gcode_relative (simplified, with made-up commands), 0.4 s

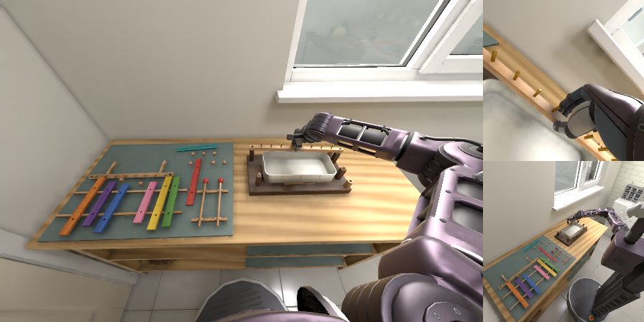R 548 -342 111, 3 -2 -100, 96 -28 4, 11, tips 12 28 104, 20 52 105, 6 52 106, -9 36 47, -18 35 42. Base. Head -13 47. Camera 128 -21 552, 66 -15 -73, -22 -97 0

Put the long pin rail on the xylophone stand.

G91 G1 X-0.1 Y0.4 Z-7.4 A0.0 B0.0 C0.0 S0.0
